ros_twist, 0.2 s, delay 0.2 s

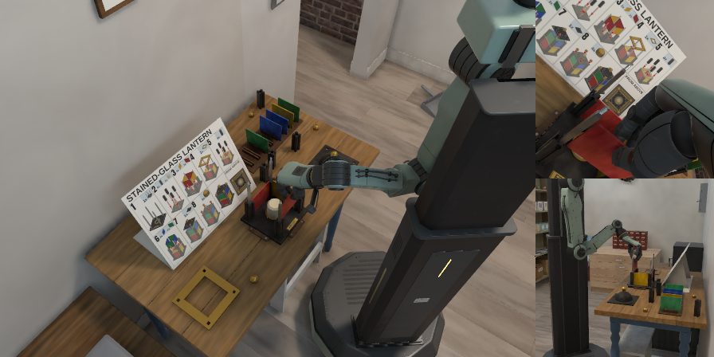R 78 416 175, 16 -4 -99, 63 78 7, 0, tips 20 48 148, 31 64 150, 8 65 150, -13 51 67. Base. Camera -712 537 1285, 61 -4 -79, -5 -100 1

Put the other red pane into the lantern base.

twist: {linear: {x: 0.000, y: 0.000, z: 0.000}, angular: {x: 0.00, y: 0.00, z: 0.00}}
gripper: {position: 0.000}
thumb: {thumb_x: 0.000, thumb_y: 0.000, thumb_z: 0.000}
index: {index_x: 0.000, index_y: 0.000, index_z: 0.000}
middle: {middle_x: 0.000, middle_y: 0.000, middle_z: 0.000}
ring: {ring_x: 0.000, ring_y: 0.000, ring_z: 0.000}
cmd_vel: {linear: {x: 0.000, y: 0.000}, angular: {z: 0.00}}
